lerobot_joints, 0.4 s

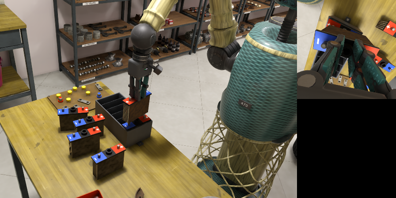R joints 167 12 0 122 -16 -46 96, 586 -280 242, 0 1 -100, 100 4 0, 19. Torso joints 546. Base. Camera 1235 328 835, -63 -53 -57, -70 71 11
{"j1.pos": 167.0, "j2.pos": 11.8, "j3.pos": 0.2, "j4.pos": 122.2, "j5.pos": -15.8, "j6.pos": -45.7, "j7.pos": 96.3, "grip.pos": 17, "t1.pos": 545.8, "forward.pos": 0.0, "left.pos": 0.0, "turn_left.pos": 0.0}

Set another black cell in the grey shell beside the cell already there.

{"j1.pos": 167.1, "j2.pos": 11.8, "j3.pos": -5.1, "j4.pos": 124.4, "j5.pos": -15.4, "j6.pos": -42.7, "j7.pos": 99.8, "grip.pos": 0, "t1.pos": 545.4, "forward.pos": 0.1, "left.pos": 0.0, "turn_left.pos": 0.0}
